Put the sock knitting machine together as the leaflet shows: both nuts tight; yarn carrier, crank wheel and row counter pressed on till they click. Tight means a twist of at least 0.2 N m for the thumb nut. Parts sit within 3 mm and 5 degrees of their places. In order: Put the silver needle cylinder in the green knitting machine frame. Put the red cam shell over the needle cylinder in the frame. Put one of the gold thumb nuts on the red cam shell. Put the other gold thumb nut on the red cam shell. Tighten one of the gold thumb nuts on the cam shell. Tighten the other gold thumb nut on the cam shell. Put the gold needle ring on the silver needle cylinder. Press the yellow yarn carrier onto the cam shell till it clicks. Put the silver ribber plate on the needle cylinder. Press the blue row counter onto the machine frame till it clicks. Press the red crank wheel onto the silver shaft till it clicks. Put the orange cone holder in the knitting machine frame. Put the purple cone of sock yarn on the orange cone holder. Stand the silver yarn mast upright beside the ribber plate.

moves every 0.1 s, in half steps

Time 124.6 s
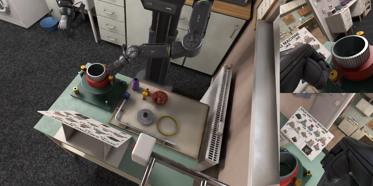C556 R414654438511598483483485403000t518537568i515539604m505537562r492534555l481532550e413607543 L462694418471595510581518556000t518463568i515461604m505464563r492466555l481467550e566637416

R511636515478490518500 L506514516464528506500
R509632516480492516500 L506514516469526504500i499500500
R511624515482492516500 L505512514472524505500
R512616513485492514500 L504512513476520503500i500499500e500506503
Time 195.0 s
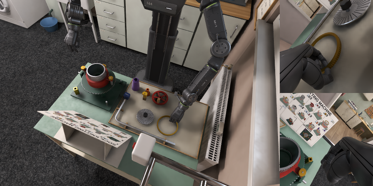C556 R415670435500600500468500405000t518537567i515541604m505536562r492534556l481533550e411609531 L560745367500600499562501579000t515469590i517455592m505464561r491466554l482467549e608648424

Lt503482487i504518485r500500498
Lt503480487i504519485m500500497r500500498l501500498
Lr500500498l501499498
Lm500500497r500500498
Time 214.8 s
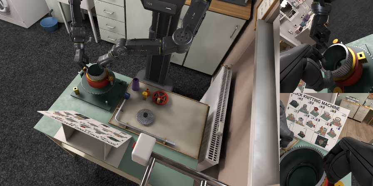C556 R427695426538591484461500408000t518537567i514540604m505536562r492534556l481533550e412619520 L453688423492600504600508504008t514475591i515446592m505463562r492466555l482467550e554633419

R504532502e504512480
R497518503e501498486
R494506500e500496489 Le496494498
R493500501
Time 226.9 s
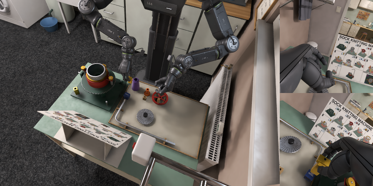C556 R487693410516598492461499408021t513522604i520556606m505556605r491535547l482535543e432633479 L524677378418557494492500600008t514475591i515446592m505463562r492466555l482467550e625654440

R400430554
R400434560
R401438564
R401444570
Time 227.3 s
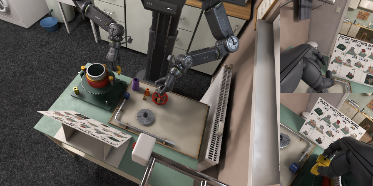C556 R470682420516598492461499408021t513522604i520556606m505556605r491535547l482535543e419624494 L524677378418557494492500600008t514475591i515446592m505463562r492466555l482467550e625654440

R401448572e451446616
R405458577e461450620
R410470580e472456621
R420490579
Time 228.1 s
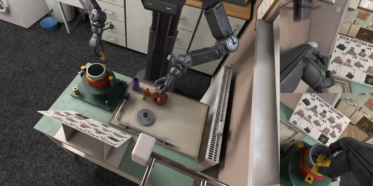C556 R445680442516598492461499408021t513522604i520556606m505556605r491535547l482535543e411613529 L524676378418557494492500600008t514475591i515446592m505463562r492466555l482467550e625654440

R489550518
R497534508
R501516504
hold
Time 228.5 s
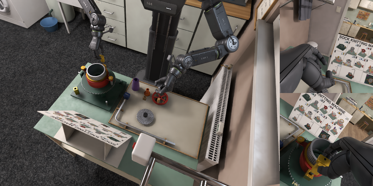C556 R444686443516598493461500408021t513522604i520556606m505556605r491535547l482535543e412615530 L523677378418557494492500600008t514475591i515446592m505463562r492466555l482467550e625654440

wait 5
R503498500
hold
hold
hold
R501500501
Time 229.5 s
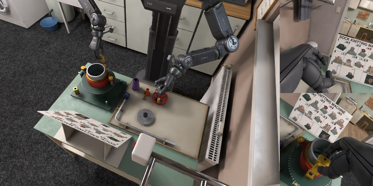C556 R445686443516598493461500408021t513522604i520556605m505556605r491535547l482535543e412615530 L524677378418557494492500600008t514475591i515446592m505463562r492466555l482467550e625654440

R503504503497500500500
R503508503
R503512503497500500500
R501510501497500500500
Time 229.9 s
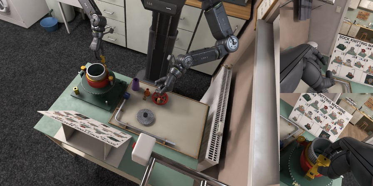C556 R445688444516598491461498408021t513522604i520556606m505556605r491535547l482535543e412616530 L524677378418557494492500600008t514475591i515446592m505463562r492466555l482467550e625654440

R501510501
R501508501
R501508501
R501508501
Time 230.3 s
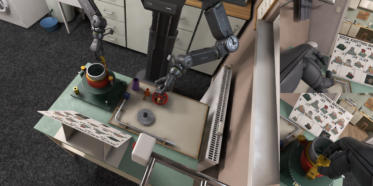C556 R445690443516598491461498408021t513522604i520556606m505556605r491535547l482535543e412616529 L524677378418557494492500600008t514475591i515446592m505463562r492466555l482467550e625654440

R501508501
R501510501
R501512501
R501514501
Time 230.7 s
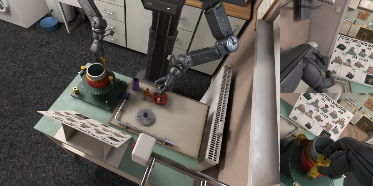C556 R445691443516598490461498408021t513522604i520556606m505556605r491535547l482535543e412617529 L524677378418557494492500600008t514475591i515446592m505463562r492466555l482467550e625654440

R500516503
R500516503t502528489i498484494m499484493r500501500
R501512501
R503510503
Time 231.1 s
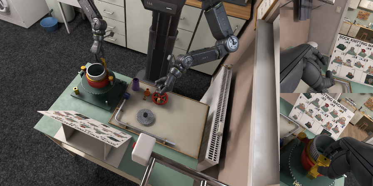C556 R445693443516598490461498408021t513522604i519556605m505556605r491536547l482535543e412618528 L524677378418557494492500600008t514475591i515446592m505463562r492466555l482467550e625654440

R501498501
hold
hold
hold
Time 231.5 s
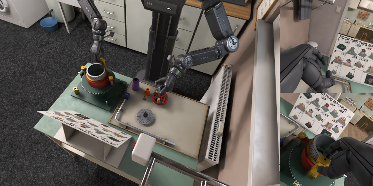C556 R445693443516598491461498408021t513522604i519556605m505556605r491536547l482535543e412618528 L523677378418557494492500600008t514475591i515446592m505463562r492466555l482467550e624654440

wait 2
R501500501
R501504501
R501508501
R501510501
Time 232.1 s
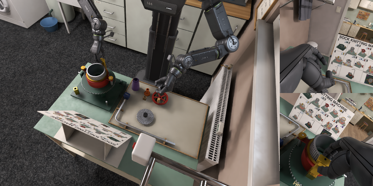C556 R445693443516598490461498408021t513522604i519556605m505556605r491536547l482535543e412618528 L524676378418557494492500600008t514475591i515446592m505463562r492466555l482467550e625654440

hold
hold
R500510503
Rt501528489m500485494l500500499
R501512504
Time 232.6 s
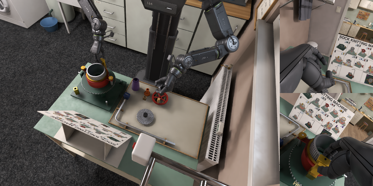C556 R445694443516598490461497408021t513522604i519556605m505556605r491536547l482535543e412618528 L524677378418557494492500600008t514475591i515446592m505463562r492466555l482467550e624654440

hold
hold
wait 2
R500514503
R500516503
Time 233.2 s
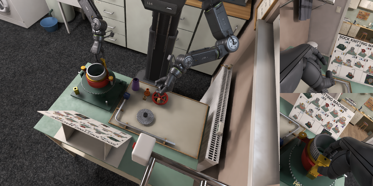C556 R445694443516598490461498408021t513522604i519556605m506556605r491536547l482535542e412619528 L524677378418557494492500600008t514475591i515446592m505463562r492466555l482467550e624654440

hold
R501510501
R500512503
R500514503
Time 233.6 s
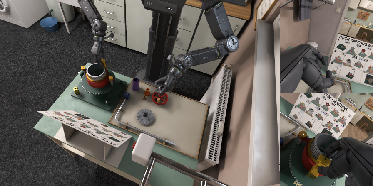C556 R445695443516598490461497408021t513522604i519556605m506556605r491536547l482535542e412619528 L524676378418557494492500600008t514475591i515446592m505463562r492466555l482467550e624654440

R500516503
hold
R500516503t503529488i498485495
hold
R500516503
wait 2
R499502501
R500502503
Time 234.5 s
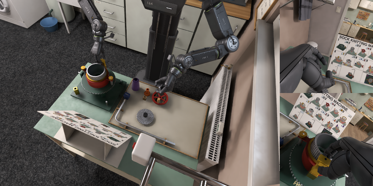C556 R445695443516598490461497408021t513522604i519555605m506556605r491536547l482535542e412619528 L524676378418557494492500600008t514475591i515446592m505463562r492466555l482467550e624654440

R500500503
R501496504
hold
hold
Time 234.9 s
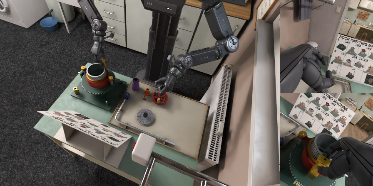C556 R445695443516598491461498408021t513522604i519556605m506556605r491536547l482535542e412619528 L524677378418557494492500600008t514475591i515446592m505463562r492466555l482467550e625654440

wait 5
Rt501515496i500492498m499492497
Rt500501500i500499500m500499500
Rt500499500i500501500m500501500
Rt500499500i499502500m500502500
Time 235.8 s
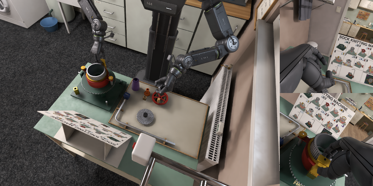C556 R445695443516598491461498408024t513520605i520557606m505557606r491536547l482535542e412619528 L524677378418557494492500600008t514475591i515446592m505463562r492466555l482467550e625654440

Rt500499500i499502500m500502500
Rt500498500i500502500m500502500
Rt500492500i500508500m500507500r500500501l500499502
Rt500493500i501507500r500497503l500499504
Rr500498505
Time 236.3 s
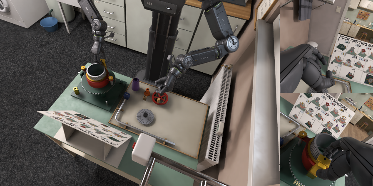C556 R445695444516598491461498408038t513514605i519565606m505564606r491535549l482534544e412619528 L524677378418557494492500600008t514475591i515446592m505463562r492466555l482467550e625654440

Rt500499500r500499503l501499505
Rr500500502
Rr500500502
Rl500500502
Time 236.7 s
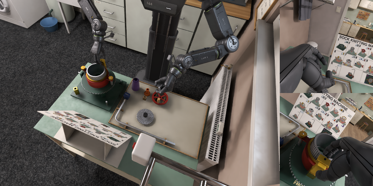C556 R445695444516598491461498408040t513513605i520566606m505566606r492534553l482533549e412619528 L524677378418557494492500600008t514475591i515446592m505463562r492466555l482467550e625654440

Rr500500502l500500501
Rr500500502
hold
R500488503
R500466503
R500444503
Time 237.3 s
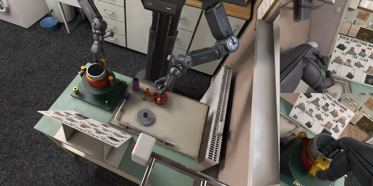C556 R445693444516598491461498408040t513513605i520566606m505566606r492534555l482533550e412618529 L524677378418557494492500600008t514475591i515446592m505463562r492466555l482467550e625654440

R498432504
R500442506
R500464503
hold
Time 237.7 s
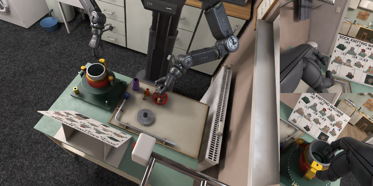C556 R444683444516598490460498408040t513513605i520566606m505566606r492534555l482533550e412614532 L524676378418557494492500600008t514475591i515446592m505463562r492466555l482467550e625654440

hold
hold
hold
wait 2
Lt500502503i499496505m500500504
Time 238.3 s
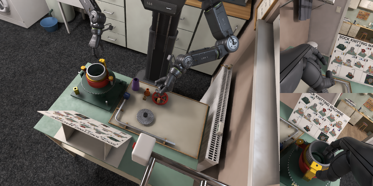C556 R444683444516598491461498408040t513513605i520566606m505566606r492534555l482533550e412614532 L524677378418557494492500600008t514475591i515446592m505463562r492466555l482467550e625654440

Lt500511511i499486512m499499517
Lt499524513i501475512m498477536
Lt500530508i503471506m500456537
Lt499523502i505483502m501452523
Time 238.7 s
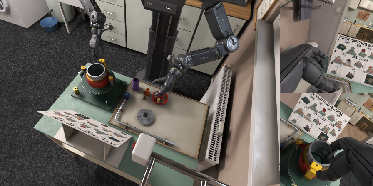C556 R444683444516598491461498408040t513513605i520566606m505566606r492534555l482533550e412614532 L524677378418557494492500600065t514502604i516415605m504434604r492466555l482467550e625654440

Lt499512499i505491499m502469506
Lt499505499m501485499
Lm500494499
Lm500497500
hold
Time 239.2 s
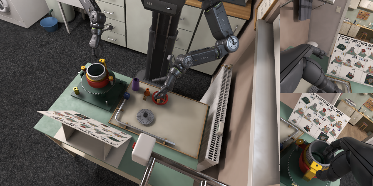C556 R444683444516598491461498408040t513513605i520566606m505566606r492534555l482533550e412614532 L524677378418557494492500600080t513510603i520411604m505410605r492466555l482467550e625654440

R501494501 L501504501t500493501i500503501m500504500
R501472501 L500526494500500494500t500487501i500508501m500510500
R501448501 L498554489499498490500t500485501i500512501m500512500
R501430501 L498584483501496486500t499488500i500511500m500512500
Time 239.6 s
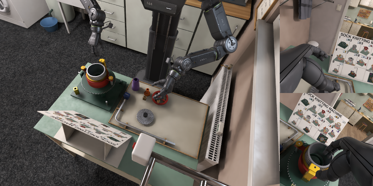C556 R444678444516598490460498408040t513513605i520566606m505566606r492534555l482533550e412613533 L523682377420560493492500600062t513497605i520422606m505421605r492466555l482467550e623655440

R501426501 L499604482501496483500t499495500i500510499m500511500
R501432501 L499616482502496482500t500496500i500503500m500505500
R501442501 L497618481501496480500i500504500m500504500e450530502
R501464501 L495616483502496482500t501491500i500501500r500500499
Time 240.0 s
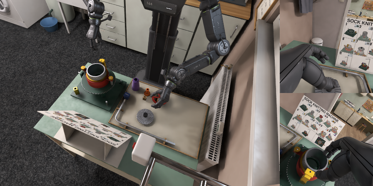C556 R444667444516598490461498408040t513513605i520566606m505566606r492534555l482533550e412610536 L523702373427568493490500599050t513491605i520429606m505429605r492466555l482467550e616661441

R501482501 L491612484501496483500t500499500r501500500
L489602485501496486500t500494500i500503500m500504500r500500499
L485590489500498489500t499503500i500501500m500501500r500500501
L485574492
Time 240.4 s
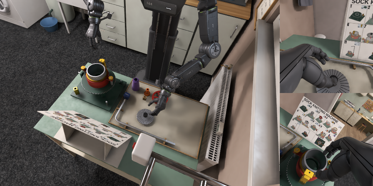C556 R444665444516598491461498408040t513513605i520566606m505566606r492534555l482533550e412609536 L521720370433573492489500599044t513488605i520431605m505432605r492466555l482467550e606666442

L486560497t500504500m500498500
L490536498m500499500
L497516500
hold
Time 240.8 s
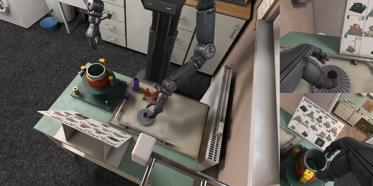C556 R444665444516598491461498408040t513513605i520566606m505566606r492534555l482533550e412609536 L519726370433574492489500599048t513491605i520430605m505431605r492466556l482467550e599668443

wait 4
R503498500
L504500499
hold
hold
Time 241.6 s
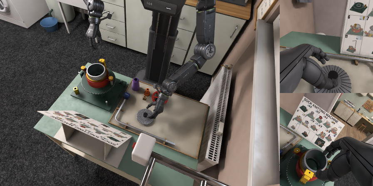C556 R444665444516598491461498408040t513513605i520566606m505566606r492534555l482533550e412609536 L519727369433574492488500599048t513491605i520430605m505431605r492466556l482467550e599668443

L501498501
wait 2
L496510501500498500500
L491524502
L487534501
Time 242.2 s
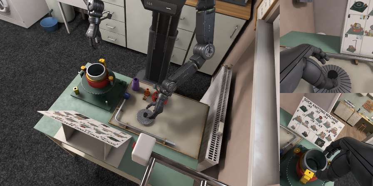C556 R444665444516598491461498408040t513513605i520566606m505566606r492534555l482533550e412609536 L519728369433574492488500599048t513491605i520430605m505431605r492466556l482467550e598669443

L487536501
L489532500
L492528500
L496518501500500497500
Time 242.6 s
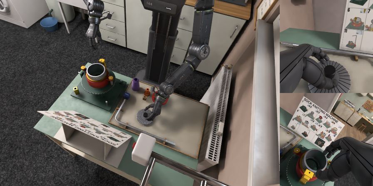C556 R444665444516598491461498408040t513513605i520566606m505566606r492534555l482533550e412609536 L516734369433574492488500599048t513491605i520430605m505431605r492466556l482467550e591670444

L499508501
hold
hold
Lt500498500i500503500m500503500
Lt500495500i500505500m500505500
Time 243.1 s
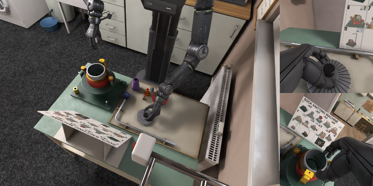C556 R444665444516598491461498408040t513513605i520566606m505566606r492534555l482533550e412609536 L516735369434575492488500599047t513491605i520431605m505431605r492466556l482467550e590670444

Li500505500m500505500
Lt500496500i500505500m500505500
Lt500496500i500505500m500505500
Lt500496500i500505500m500505500
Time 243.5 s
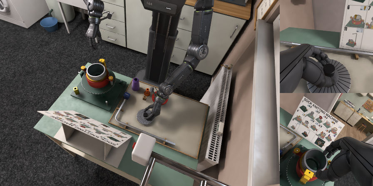C556 R444665444516598491461498408040t513513605i520566606m505566606r492534555l482533550e412609536 L516735369434575492488500599036t513486605i520437605m505437605r492466556l482467550e590670444

Lt500496500i500505500m500505500
Lt500495500i500505500m500505500
Lt500495500i500505500m500505500
Lt500495500i500505500m500503500
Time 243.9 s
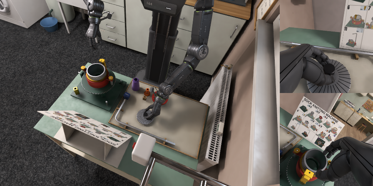C556 R444665444516598491461498408040t513513605i520566606m505566606r492534555l482533550e412609536 L516735369434575492488500599025t513480605i520443606m505443606r492466556l482467550e590670444

Lt500495499i500503499m500503499
Lt501484496i499507498m500508497r500500498l501500499
Lt502474490i498512495m499513494l501500498
Lt503471488i498514495m499514494r500500497
Lt503471488i498515495m499515494l500500498
Lr500500498l500500498
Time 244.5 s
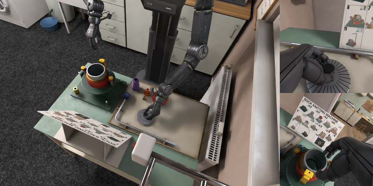C556 R444665444516598491461498408040t513513605i520566606m505566606r492534555l482533550e412609536 L516735369434575492488500599020t513478604i520445605m504444605r492466553l482467547e590670444

Lm500515494r500500498
Lt502472488r500500498l501499498
hold
Lr500500498l500500498
hold
Lr500500498l500500498
L504496502
L501480501e516494491
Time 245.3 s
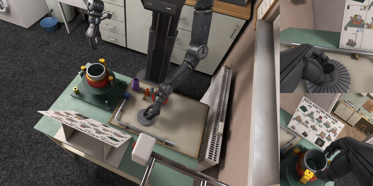C556 R444665444516598491461498408040t513513605i520566606m505566606r492534555l482533550e412609536 L516735369434575492487500599020t513478604i520445605m505444605r492467549l482466543e590671444

L500458503r500499499l500499500e529490487
L487428512499502501500e539486486
L471408524500504503500
L452396539500510503500
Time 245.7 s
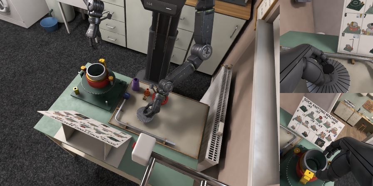C556 R444665444516598491461498408040t513513605i520566606m505566606r492534555l482533550e412609536 L514726371434575492488500599020t511478604i519445605m505444605r492466548l482465543e596669442

L436396548501518501500t505472489m500516493r499499499
L421404556500524500500
L413412562500528500500
L408418566501530501500e473480468
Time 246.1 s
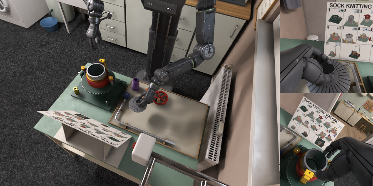C556 R444665444516598491461498408040t513513605i520566606m505566606r492534555l482533550e412609536 L501710380434575499499500600020t511478604i519445605m505444605r491465547l482465543e596667439

L407420567500532503500e467478465
L405424568500532503500e459478464
L405428568499532501500e449478465
L402430568500532500500
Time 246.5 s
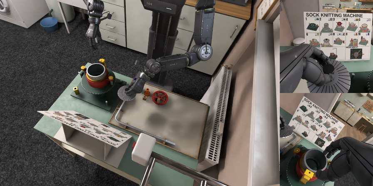C556 R444665444516598491461498408040t513513605i520566606m505566606r492534555l482533550e412609536 L487699390434575510515500599020t511478604i520445605m505444605r491465547l482465543e590663434

L402432568500534500500t506472489r500499500
L401436570501534501500
L401438572501534501500
L399442574501534501500e416468480
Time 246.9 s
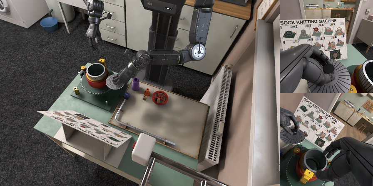C556 R444665444516598491461498408040t513513605i520566606m505566606r492534555l482533550e412609536 L468688403438575524536500593020t512478604i520445605m505444605r491464547l482465543e578660430

R504498502 L399448574501534501500e411464484
L399456571499532501500e408462489
L401466570499530501500e408462501
L410484564499526501500e412468511
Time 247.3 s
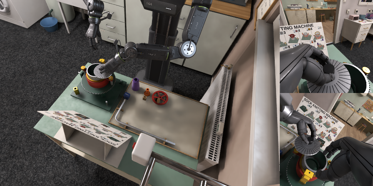C556 R444665444516598491461498408040t513513605i520566606m505566606r492534555l482533550e412609536 L450681416444575536553500585020t512478604i520445605m505444605r491464547l482465543e563654428

L424500556501522501500e423468511
L447520540e443474509
L469530526e462480503
L488524511e479488501
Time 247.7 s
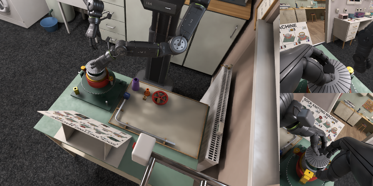C556 R444665444516598491461498408040t513513605i520566606m505566606r492534555l482533550e412609536 L439683424447574541561499579020t513478604i520445605m505444605r491464547l482465543e552649430

L498512504
hold
hold
hold
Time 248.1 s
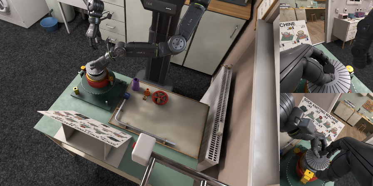C556 R444665444516598491461498408040t513513605i520566606m505566606r492534555l482533550e412609536 L438686425447574541561500579020t513478604i520445605m505444605r491464547l482465543e551649430

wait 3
L504494502
hold
hold
L504496502499502499500
L504500502497502497500e493490495
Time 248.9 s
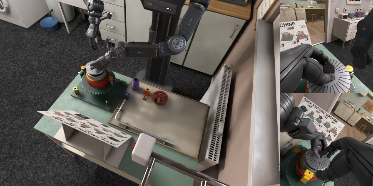C556 R444665444516598491461498408040t513513605i520566606m505566606r492534555l482533550e412609536 L438686425448575541562500579020t513478604i520445605m505444605r491464547l482465543e551649430

L503502503496500496500e492486494
L503504503496500496500e489484494
L503504503t506471489e489484494
L504504504e493484493
